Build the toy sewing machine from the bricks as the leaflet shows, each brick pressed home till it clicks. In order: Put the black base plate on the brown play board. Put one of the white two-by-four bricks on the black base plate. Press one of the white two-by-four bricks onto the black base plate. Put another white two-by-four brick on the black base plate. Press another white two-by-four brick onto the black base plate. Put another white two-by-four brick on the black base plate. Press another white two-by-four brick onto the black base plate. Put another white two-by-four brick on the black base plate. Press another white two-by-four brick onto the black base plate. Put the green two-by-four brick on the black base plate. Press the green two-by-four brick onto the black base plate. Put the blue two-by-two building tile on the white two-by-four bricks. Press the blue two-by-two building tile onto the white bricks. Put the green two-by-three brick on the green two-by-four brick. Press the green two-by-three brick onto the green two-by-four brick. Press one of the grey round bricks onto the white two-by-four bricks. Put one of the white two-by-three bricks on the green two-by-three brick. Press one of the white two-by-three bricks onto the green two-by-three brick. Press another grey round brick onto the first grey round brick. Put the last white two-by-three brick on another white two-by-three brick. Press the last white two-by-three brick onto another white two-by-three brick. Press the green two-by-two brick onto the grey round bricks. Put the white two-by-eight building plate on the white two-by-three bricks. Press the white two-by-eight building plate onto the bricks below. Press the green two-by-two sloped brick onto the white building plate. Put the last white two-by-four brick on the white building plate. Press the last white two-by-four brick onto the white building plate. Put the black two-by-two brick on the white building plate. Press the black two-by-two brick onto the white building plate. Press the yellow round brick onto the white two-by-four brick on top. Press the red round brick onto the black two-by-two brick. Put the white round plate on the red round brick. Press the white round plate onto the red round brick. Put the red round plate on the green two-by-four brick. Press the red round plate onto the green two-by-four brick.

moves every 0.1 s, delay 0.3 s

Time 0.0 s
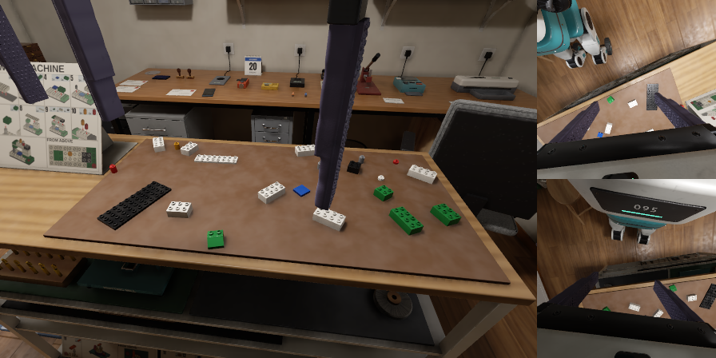C538 R527534279500600500408500539128e587481236 L440531324500600500408500540128e393488271 E524537

hold
R504500498
R509500495
R519500490
R530500484
R537500480e530508475
R541500479e531510472
R542499478e530513472
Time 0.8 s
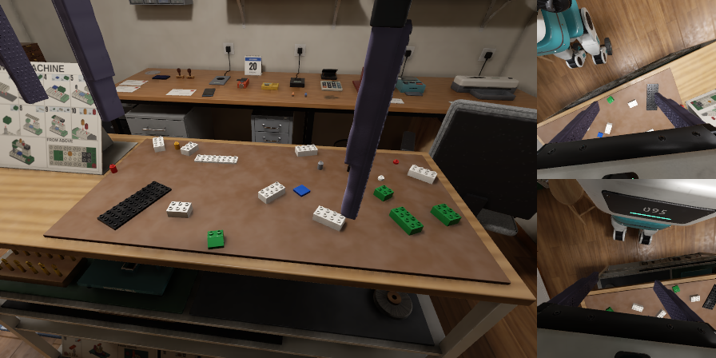C538 R536534275500600500408500539128e595483231 L440531324501600500408501540128e393488271 E524537

R542500478e528515471
R541500478e525516472
R539500479e522517474
R531500484
R521500489
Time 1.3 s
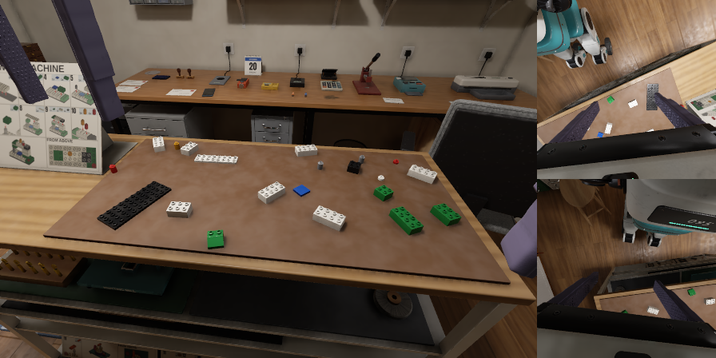C538 R556534265499600500408499539128e608489218 L440531324501600500408501540128e393488271 E524537

R511499494
hold
hold
hold
R500498500 L500498500
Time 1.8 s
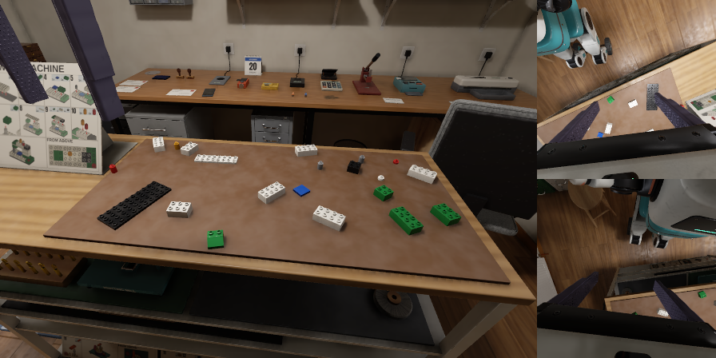C538 R568534258499600500408499539128e617496209 L440531324500600500408500540128e393488271 E524537

R500492500e499490500 L500491500e500491500
R500484500e500481499 L500483500e499483500
R499477500e500477500 L500478500e500478500
R500473500e498477501 L500474500e502477500
R500475500e499478501 L500475500e502478500
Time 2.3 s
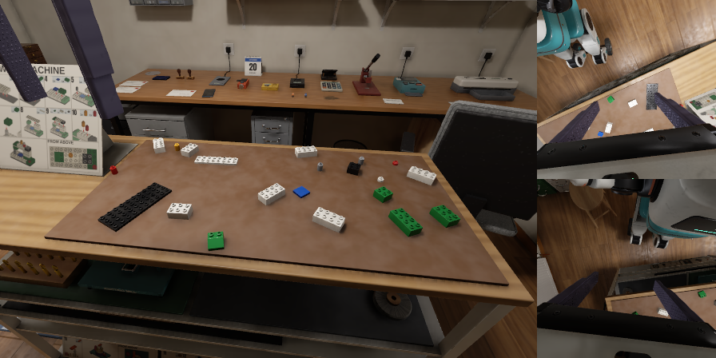C538 R568534258500600500408500539128e616496208 L440531324500600500408500540128e393488271 E524537

R500479500e500479501 L500478500e501479500
R500481500e500480500 L500480500e500479500
R500481500e500480500 L500481500e500480500
R500481500e500480500 L500481500e499481500
R500484500e501481499 L500485500e498482500
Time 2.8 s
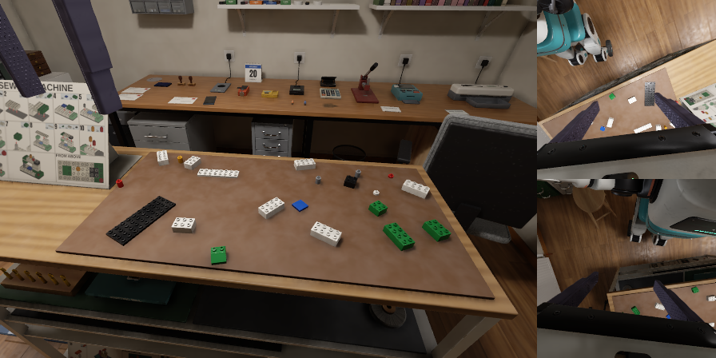C538 R568533258500600500408500539128e616495209 L440529324500600500408500540128e394487271 E524537

R500492500e502487499 L500492500e497488500
hold
L500500500
hold
hold
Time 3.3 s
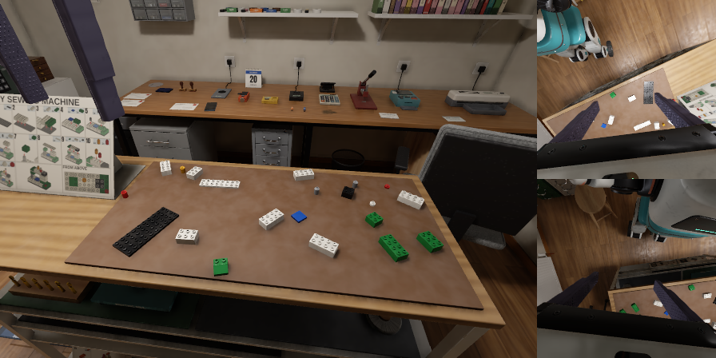C538 R568535258500600500408500539128e617496209 L440531324500600500408500540128e393488271 E524537

hold
B500500503
B500500510
B500500520
L499500500 B500500529
R499499501 B500500538
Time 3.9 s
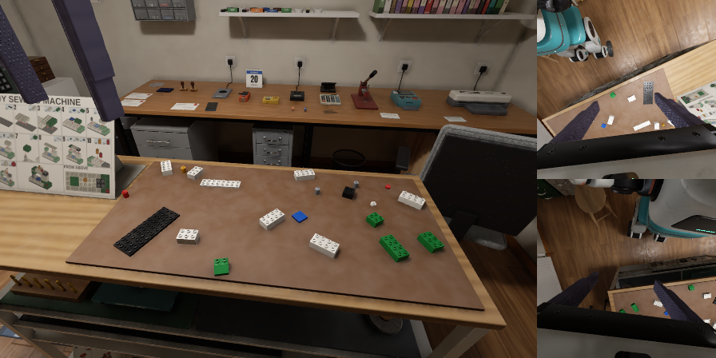C538 R568535258500600500408500539128e616496208 L440531324500600500408500540128e393488271 E524537

L499500500 B500500546
B500500554
B500500560
B500500566
L499500499 B500500571
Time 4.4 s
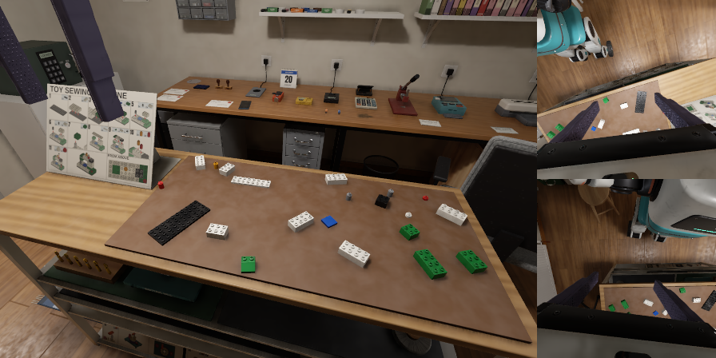C538 R568534258500600500408500539128e616496209 L440531324500600500408500540128e393488271 E524537

B500500575
B500500578
B500500579
B500500580
B500500580
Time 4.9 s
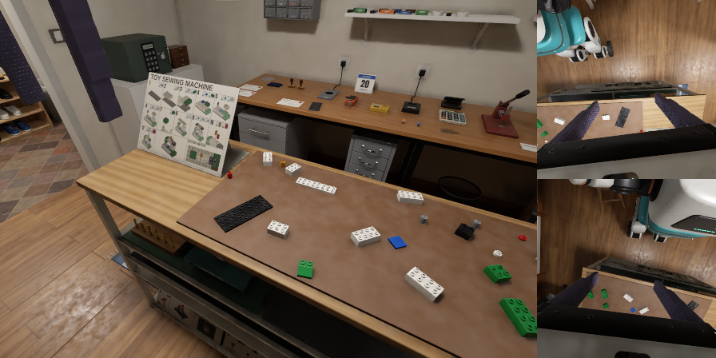C538 R568534258500600500408500539128e616496209 L439531324501600500408501540128e392488270 E524537

B500500578
B500500575
B500500572
B500500567
B500500561
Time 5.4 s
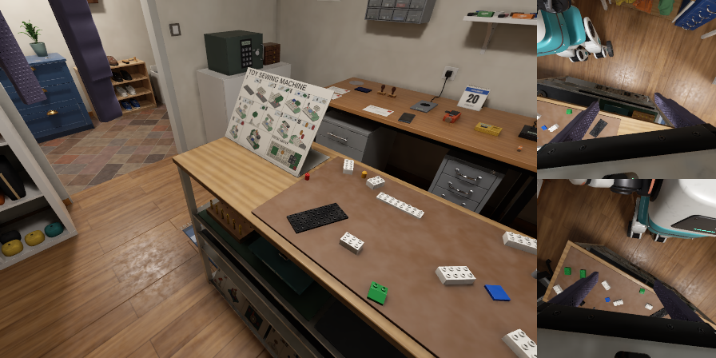C538 R568534258500600500408500539128e616496209 L439531324501600500408501540128e392488270 E524537

B500500554
B500500547
L501500500 B500500539
B500500531
L501500501 B500500522
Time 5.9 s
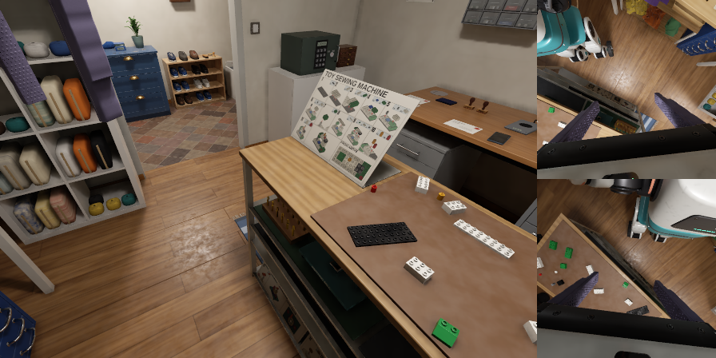C538 R568534258500600500408500539128e616496209 L439531324501600500408501540128e392488271 E524537

B500500512
R501501499 L501499500 B502500503
L501499500 B511500495
B525500488
B540499482
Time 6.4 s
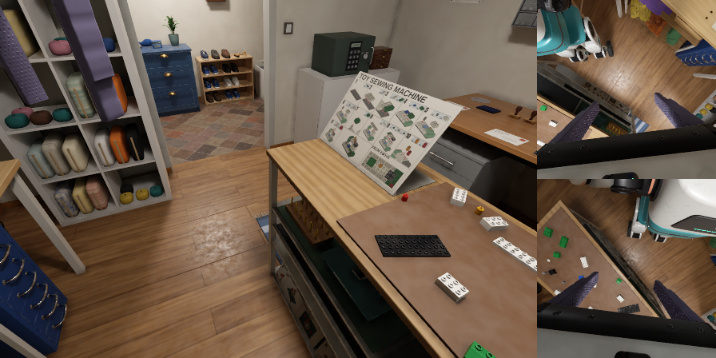C538 R568534258500600500408500539128e617496209 L440531324501600500408501540128e393488271 E524537

B551499477
L502501502 B557499474
B558499473
B555499475
B549499478
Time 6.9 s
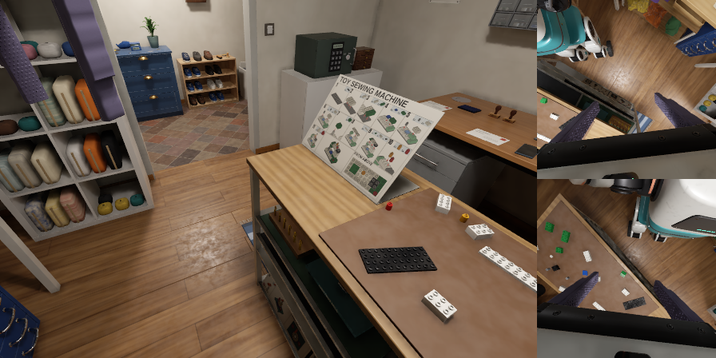C538 R568535258500600500408500539128e617496208 L440531324500600500408500540128e393488271 E524537

B539499482
B525499488
B510500495
L498499497
hold
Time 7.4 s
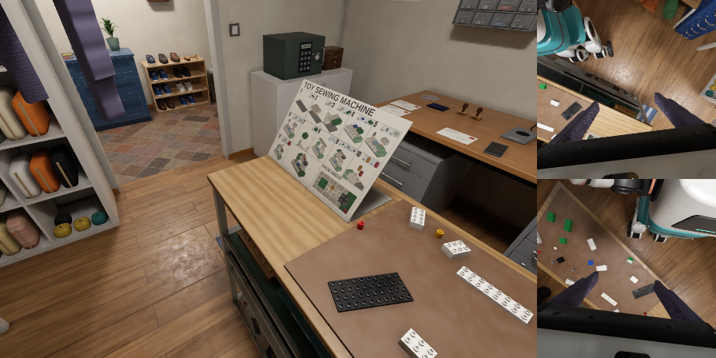C538 R568535258499600500408500539128e616496207 L440531324500600499408500540128e392487268 E523537

hold
R501500502
hold
hold
hold
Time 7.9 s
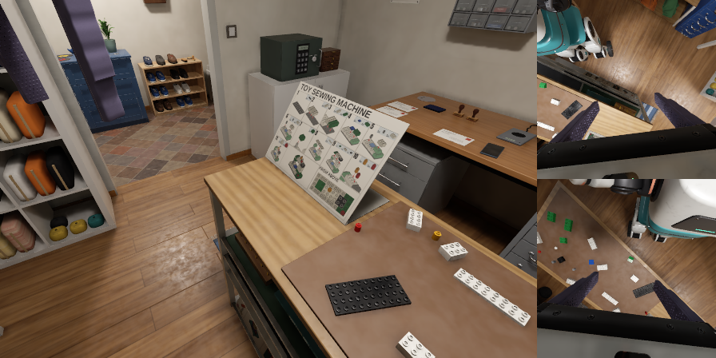C538 R568534258500600500408500539128e616496208 L440531324500600500408500540128e393488271 E524537

hold
E499500
E486501
E461504
E428507
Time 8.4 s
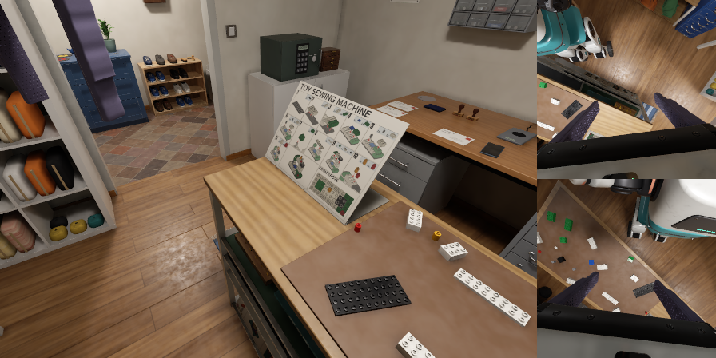C538 R568534258500600500408500539128e616496209 L440531324500600500408500540128e393488271 E523537

E396510
E371512
E357513
E355514
E366513
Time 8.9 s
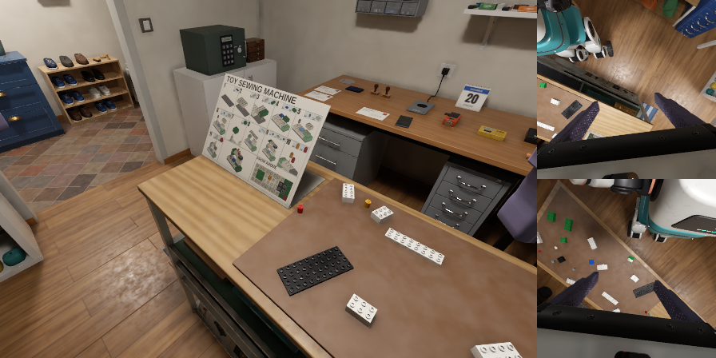C540 R551533283500600500400500500128e615495256 L407530293500600500400500500128e384487225 E500539

E388511
E419508
hold
hold
hold
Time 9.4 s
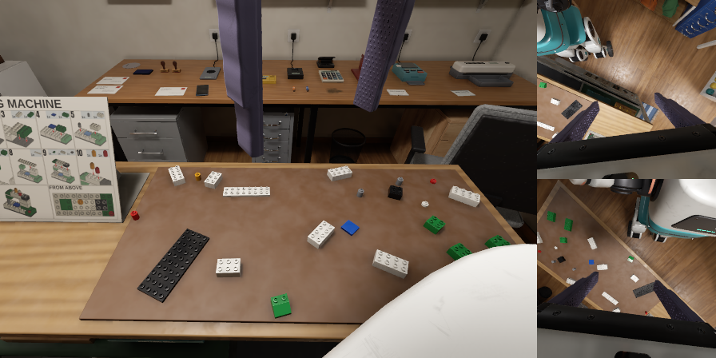C543 R507532302500600500420500440128e575494319 L386529224500600500420500440128e409486156 E463542

hold
hold
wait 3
R500500500500501500500
R499501501500503500500
R497502502500505500500
